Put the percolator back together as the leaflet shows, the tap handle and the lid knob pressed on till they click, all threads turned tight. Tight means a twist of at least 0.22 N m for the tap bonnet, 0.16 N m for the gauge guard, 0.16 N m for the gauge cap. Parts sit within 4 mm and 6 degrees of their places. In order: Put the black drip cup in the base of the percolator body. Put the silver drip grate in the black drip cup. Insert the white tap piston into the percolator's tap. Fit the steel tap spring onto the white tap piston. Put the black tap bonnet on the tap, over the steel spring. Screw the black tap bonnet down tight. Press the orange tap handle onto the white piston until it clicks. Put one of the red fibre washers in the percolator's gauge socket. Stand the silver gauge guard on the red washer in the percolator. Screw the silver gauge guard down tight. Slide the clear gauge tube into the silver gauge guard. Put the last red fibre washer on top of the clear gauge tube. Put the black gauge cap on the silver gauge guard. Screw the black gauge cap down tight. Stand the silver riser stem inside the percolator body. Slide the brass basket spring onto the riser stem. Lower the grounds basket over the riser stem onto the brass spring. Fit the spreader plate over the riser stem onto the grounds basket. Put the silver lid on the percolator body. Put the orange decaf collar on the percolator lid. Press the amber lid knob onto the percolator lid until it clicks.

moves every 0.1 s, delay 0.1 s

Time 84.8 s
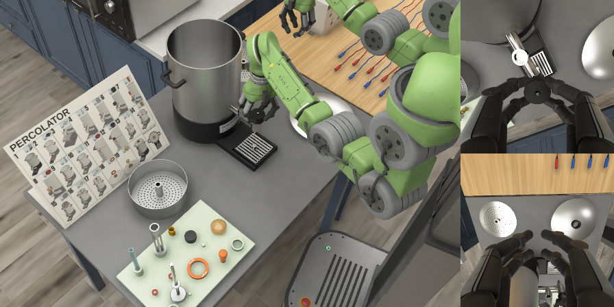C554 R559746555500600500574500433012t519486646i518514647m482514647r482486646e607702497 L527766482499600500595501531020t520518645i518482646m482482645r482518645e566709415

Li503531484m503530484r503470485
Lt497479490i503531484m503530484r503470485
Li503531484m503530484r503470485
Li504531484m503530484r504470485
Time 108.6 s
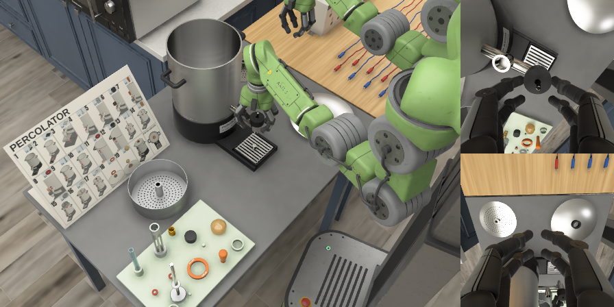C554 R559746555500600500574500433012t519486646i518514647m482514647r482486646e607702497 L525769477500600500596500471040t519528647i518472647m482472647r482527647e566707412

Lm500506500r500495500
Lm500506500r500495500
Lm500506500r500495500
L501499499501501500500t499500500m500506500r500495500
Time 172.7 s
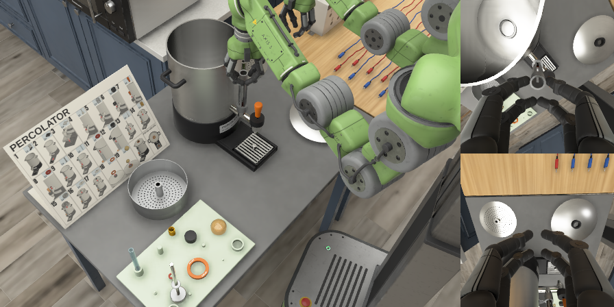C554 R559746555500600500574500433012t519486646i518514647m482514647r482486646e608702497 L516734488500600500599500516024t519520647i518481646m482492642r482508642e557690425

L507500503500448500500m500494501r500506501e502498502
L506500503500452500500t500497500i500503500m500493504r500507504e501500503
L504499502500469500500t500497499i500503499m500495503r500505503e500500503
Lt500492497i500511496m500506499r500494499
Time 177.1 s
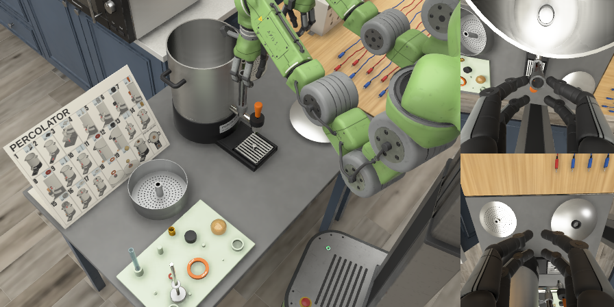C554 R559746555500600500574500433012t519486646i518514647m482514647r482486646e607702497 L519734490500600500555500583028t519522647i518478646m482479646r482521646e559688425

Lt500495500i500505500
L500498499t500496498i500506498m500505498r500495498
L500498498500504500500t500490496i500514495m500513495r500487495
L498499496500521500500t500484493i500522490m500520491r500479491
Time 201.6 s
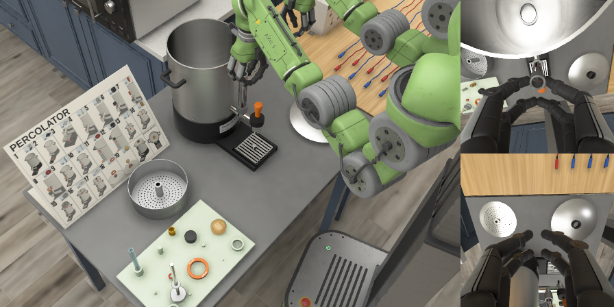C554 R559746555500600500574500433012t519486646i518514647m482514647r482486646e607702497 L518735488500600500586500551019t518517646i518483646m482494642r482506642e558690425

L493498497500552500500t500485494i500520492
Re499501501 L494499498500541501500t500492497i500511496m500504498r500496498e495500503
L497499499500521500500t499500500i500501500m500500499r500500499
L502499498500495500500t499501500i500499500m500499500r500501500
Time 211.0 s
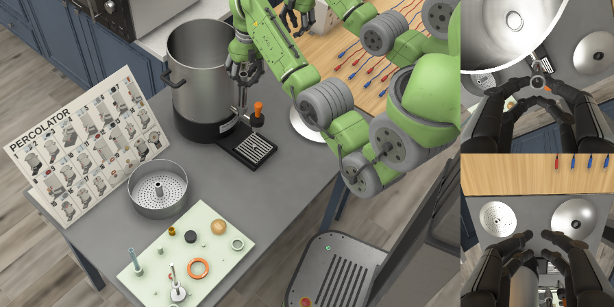C554 R559746555500600500574500433012t519486646i518514647m482514647r482486646e607703497 L517735488500600500596500529018t519518646i518483646m482495645r482505646e557692425

Li502537479
Lt499484494i502524490m500522488r500478488
Lt500497499i500504499m500504498r500496498
Lt500501500i500499500m500499500r500501500
Lt500501500i500499500m500499500r500501500
Lt500502500i500499500m500499500r500501500
Li500499499m500498499r500502499
Lt499507500i500494500m500491500r500509500
Li500494500m500486501r500515501
Lt499503500i500496500r500513501
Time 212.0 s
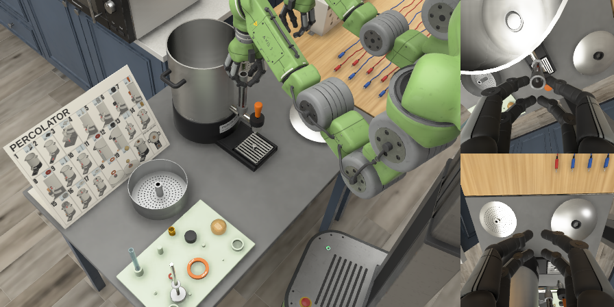C554 R559746555500600500574500433012t519486646i518514647m482514647r482486646e607703498 L517735488500600500596500528027t519522646i518479646m482490645r482509645e557692425

Lt500499500i500501500
Lt500497500i500502500m500497500r500504500
Lm500498500
hold
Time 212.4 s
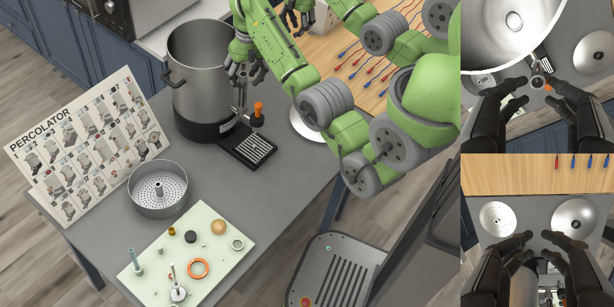C554 R559746555500600500574500433012t519486646i518514647m482514647r482486646e607703497 L517735488500600500596500528030t519523646i518477646m482478646r482523647e557692425

hold
L501491498i500501500m500501500r500499500
L500483497t500495499i500509498m500509498r500491498
L498480494t500499500i500501500m500501500r500499500
L494485488t500495499i500508498m500508498r500492498
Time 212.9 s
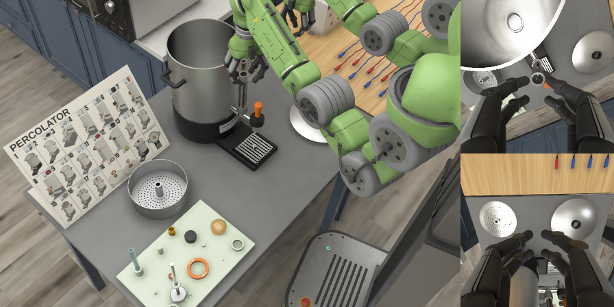C554 R559746555500600500574500433012t519486646i518514647m482514647r482486646e607703498 L517731487500600500596500528023t519521646i518481646m482481646r482519646e557690425

L487494478498502500500t500501501i500496501m500497501r500503501
L481502468497503499500e492503489
L475509460495505499500i500495501e490507487
Re499500501 L472513456494507499500e489509487
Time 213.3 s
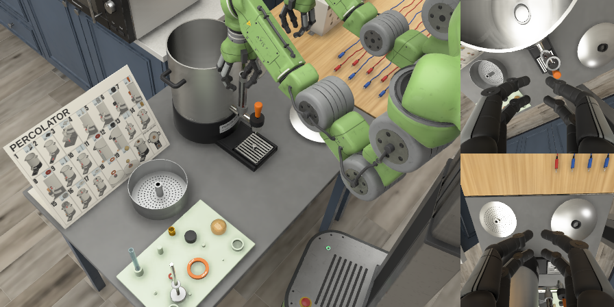C554 R559746555500600500574500433012t519486646i518514647m482514647r482486646e607703498 L511729478501600498597500525025t519521647i518480646m482480646r482520646e556688421

L471515454492508498500
L471515454491509498500m500499500
L470515454490510499500
L470514454489511500500e488504492
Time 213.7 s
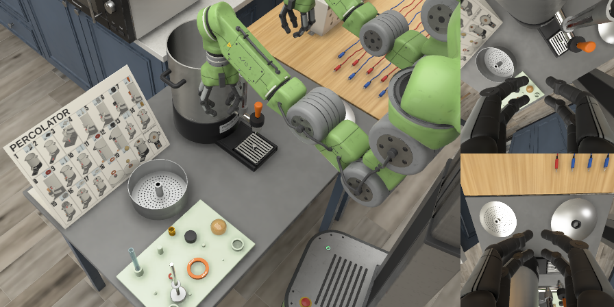C554 R559746555500600500574500433012t519486646i518514647m482514647r482486646e607703498 L498735459503599487599499513027t519521647i518478646m482479647r482521647e552691416

L470514454488512500500e488504493
L470513454488513501500e489505494
L470514455487513501500
Re499499501 L471513455487513502500e491515494
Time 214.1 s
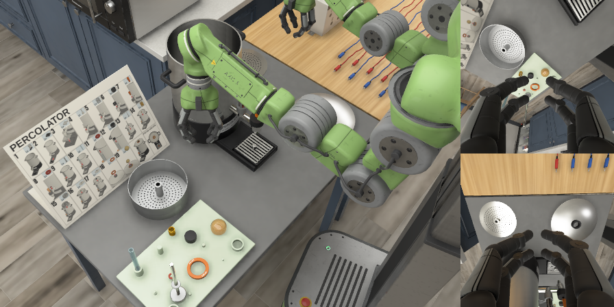C554 R559746555500600500574500433012t519486646i518514647m482514647r482486646e607703497 L486741441499596471600499496027t519521647i518478646m482478647r482521647e547693412

L471513455487514503500
L471514455487514504500
Re499499501 L471514455487514504500e497526491
L471514455487514504500
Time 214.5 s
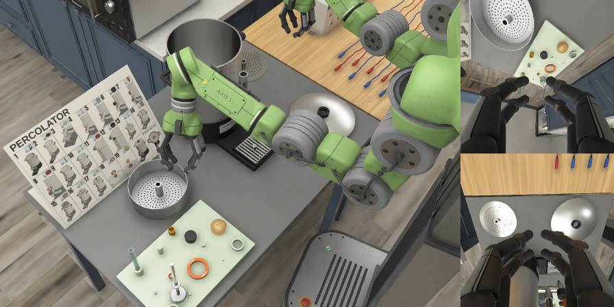C554 R559746555500600500574500433012t519486646i518514647m482514647r482486646e607703497 L473747422490589455597499477027t519521647i518478646m482478647r482521647e544701409

L471514454488514505500
L471514454489513506500
L471513454490512506500
L471512453490511506500
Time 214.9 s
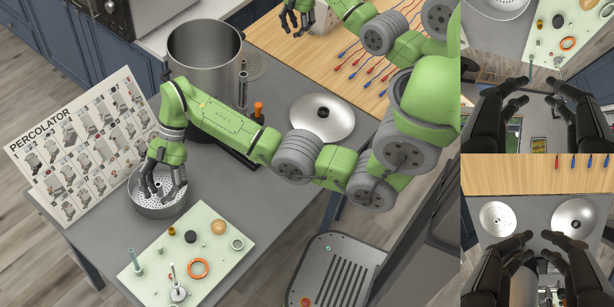C554 R559746555500600500574500433012t519486646i518514647m482514647r482486646e607703497 L461753403477580444592499460027t519521647i518478646m482478647r482521647e544711404

L471512454492509506500
L472513454493508505500
L474515459495507504500
L478516466497505504500
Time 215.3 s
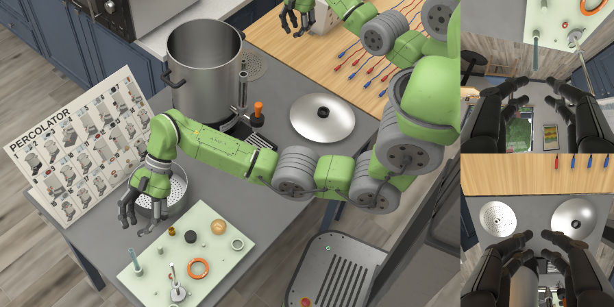C554 R559746555500600500574500433012t519486646i518514647m482514647r482486646e607703497 L449758384466572439587499450027t519521647i518478646m482478647r482521647e543718397

L486516477498503503500
L493515488
L498509496
hold
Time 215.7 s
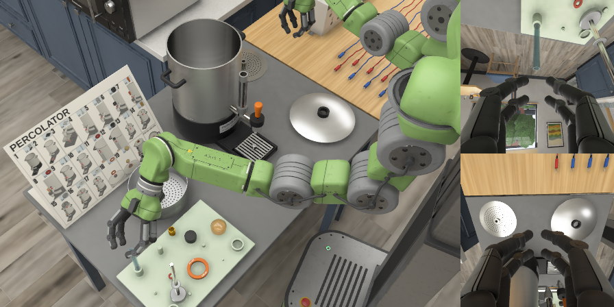C554 R559746555500600500574500433012t519486646i518514647m482514647r482486646e607703497 L443765376463570439585499447027t519521647i518478646m482478647r482521647e542721394

L501499500
hold
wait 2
L500499500
L500499501
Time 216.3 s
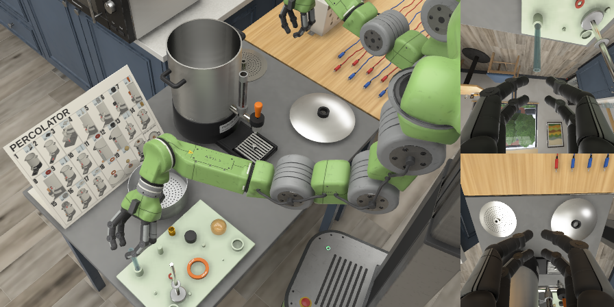C554 R559746555500600500574500433012t519486646i518514647m482514647r482486646e607703497 L443765376462569439585500447027t519521647i518478646m482478647r482521647e542721393

L501499501
hold
hold
hold
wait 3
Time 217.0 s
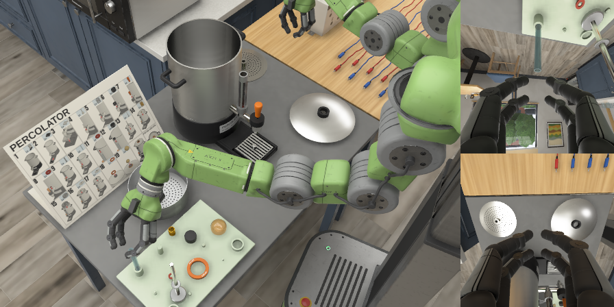C554 R559746555500600500574500433012t519486646i518514647m482514647r482486646e607703497 L443765376462569439585500447027t519521647i518478646m482478647r482521647e542721394

L501506499
L501512499
L501515499
L501512499
L501507499501500500500
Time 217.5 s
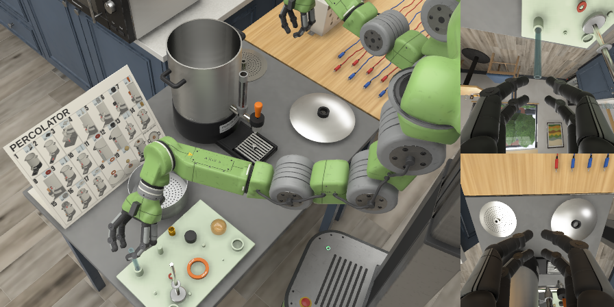C554 R559746555500600500574500433012t519486646i518514647m482514647r482486646e607703497 L443769376462569439585500447027t519521647i518478646m482478647r482521647e541722394

hold
hold
hold
Lt500495500i500505500m500505500r500495500
L501500500
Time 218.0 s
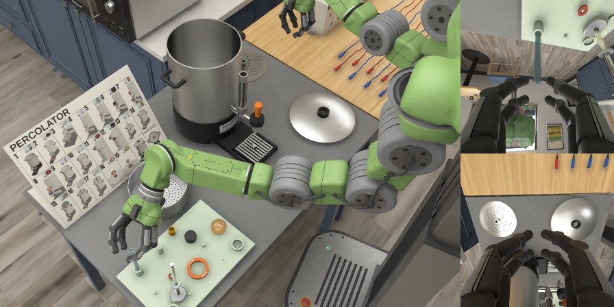C554 R559746555500600500574500433012t519486646i518514647m482514647r482486646e607703497 L443771376462570439585500447027t519521647i518478646m482478647r482521647e541722393

Lt500495500m500505500r500495500
Lt500495500i500505500m500505500r500495500
Lt500495500i500505500m500505500r500495500
Lt500495500m500505500r500495500
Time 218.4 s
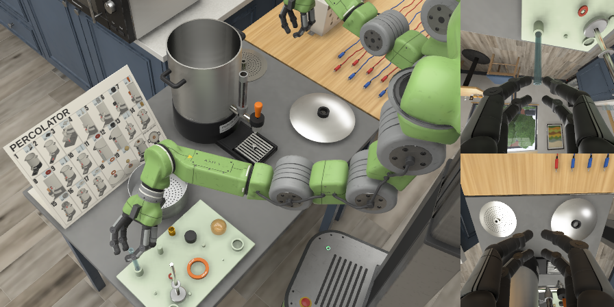C554 R559746555500600500574500433012t519486646i518514647m482514647r482486646e607703497 L443771376462570439585500447015t519515647i518484646m482484647r482516647e541722394

Lt500495500i500505500m500505500r500495500
Lt500500499i500500499m500505500r500495500
Lm500505500r500495500
Li500500499m500505500r500494500
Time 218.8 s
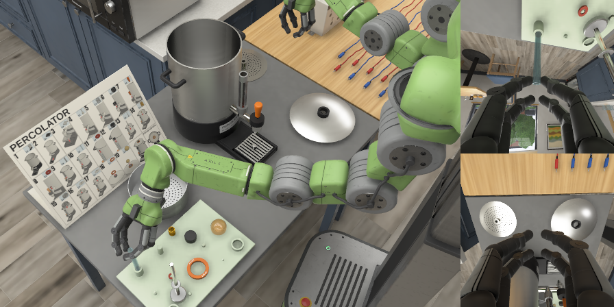C554 R559746555500600500574500433012t519486646i518514647m482514647r482486646e607703497 L443771376462570439585500447010t519512647i518486647m482490647r482510647e541722394

Lt500497499i500504499m500503498r500497498
Lt500491497i500512496m500510495r500490495
Lt500487495i500519493m500516491r500484491
Lt500486494i500520491m500518490r500483490
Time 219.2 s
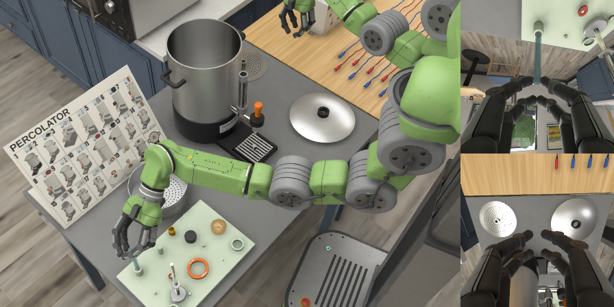C554 R559746555500600500574500433012t519486646i518514647m482514647r482486646e607703497 L443771376462570439585500447009t519511646i518486646m482493646r482506646e541722394

Lm500517491r500483491
hold
hold
L501490499
L501480499
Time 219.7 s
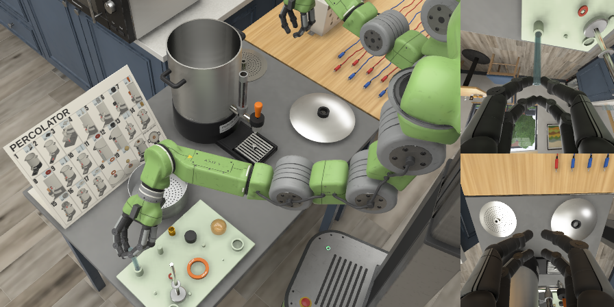C554 R559746555500600500574500433012t519486646i518514647m482514647r482486646e607703497 L443771376462570439585500447007t519511646i518487646m482494645r482505645e541722394

L501473499
L502471501
L505470506
L510470514500501500500
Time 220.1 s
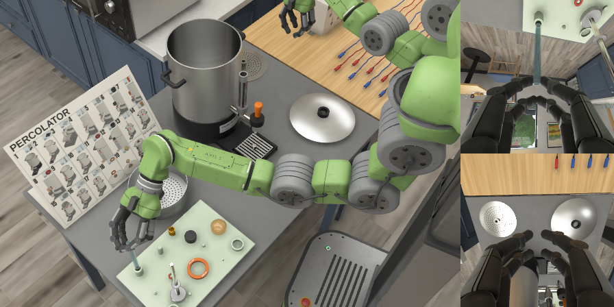C554 R559746555500600500574500433012t519486646i518514647m482514647r482486646e607703497 L443760376462570440585500447007t519511646i518487646m482494645r482505645e542720393

L517470525500502500500
L522470534500504500500
L526472539500505500500
L528473542499507500500
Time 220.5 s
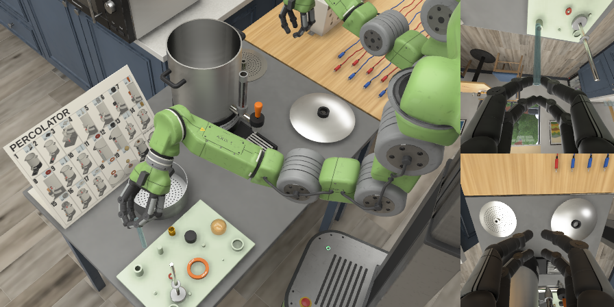C554 R559746555500600500574500433012t519486646i518514647m482514647r482486646e607703497 L450748387459570441582501443007t519511646i518487646m482494645r482505645e546718396

L528474542500508500500
L528474542500508500500
L528475542500509500500
L528475542500510499500
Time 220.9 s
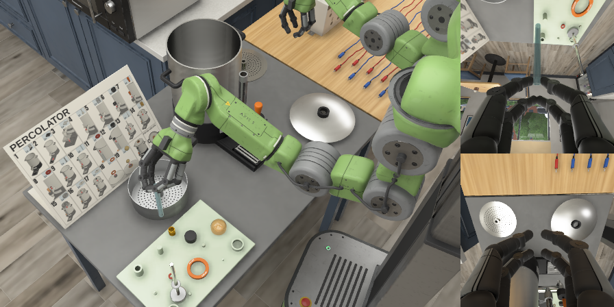C554 R559746555500600500574500433012t519486646i518514647m482514647r482486646e607703497 L461738405452569446575501434007t519511646i518487646m482494645r482505645e554717400

L527474542500511499500
L527473542500511500500
L527474542500512500500
L527473542500512500500
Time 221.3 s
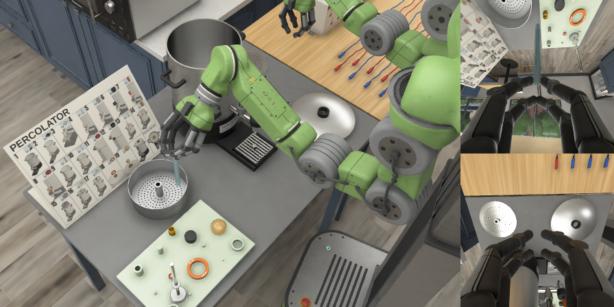C554 R559746555500600500574500433012t519486646i518514647m482514647r482486646e607703497 L472727423444569454564501423007t519511646i518487646m482494645r482505645e559715404

L527473541500512499500
L528473541500513499500
L527473541500513500500
L527473542500512500500
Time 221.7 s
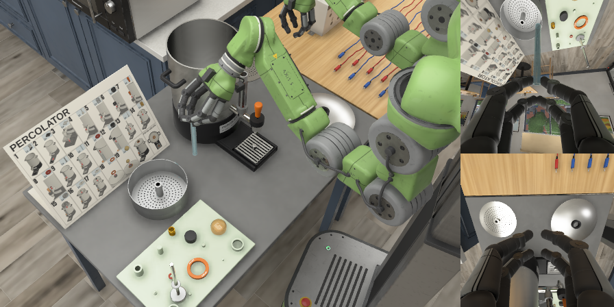C554 R559746555500600500574500433012t519486646i518514647m482514647r482486646e607703497 L482716440437569465549500413007t519511646i518487646m482494645r482505645e563711409

L527474541500512500500
L527475541501512499500
L527475541501511500500
L528475542500510500500
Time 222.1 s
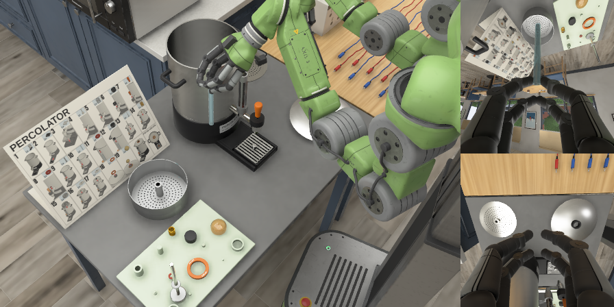C554 R559746555500600500574500433012t519486646i518514647m482514647r482486646e607703497 L493706458432569476533500406007t519511646i518487646m482494645r482505645e566706415

L528477542500509500500
Re499499501 L528478542500509500500e507483526
L528480542501508500500e507483526
L527483540501507500500e508482525
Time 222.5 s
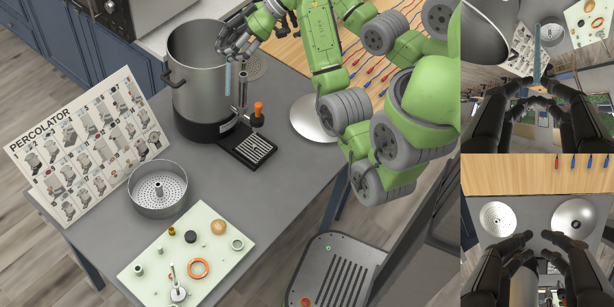C554 R559746555500600500574500433012t519486646i518514647m482514647r482486646e607703497 L504696476429569484521500402007t519511646i518487646m482494645r482505645e569698425

Re499503501 L523488534501505500500e507483520
L518494527500504500500e506489517
L512500516
L507505507
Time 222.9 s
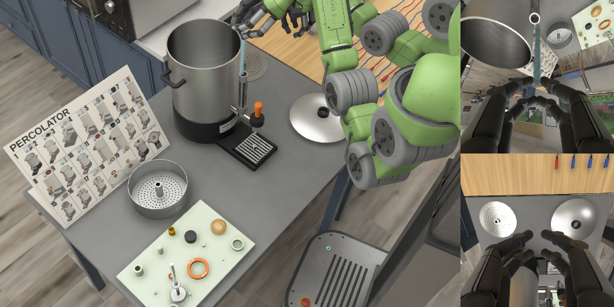C554 R559746555500600500574500433012t519486646i518514647m482514647r482486646e607703497 L513693491428569489515500401007t519511646i518487646m482494645r482505645e573692434

L502505501
hold
hold
hold
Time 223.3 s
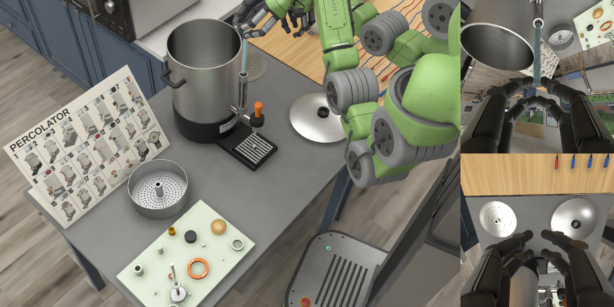C554 R559746555500600500574500433012t519486646i518514647m482514647r482486646e607703497 L513694492428569489515500401007t519511646i518487646m482494645r482505645e573692435

hold
hold
hold
L501500497
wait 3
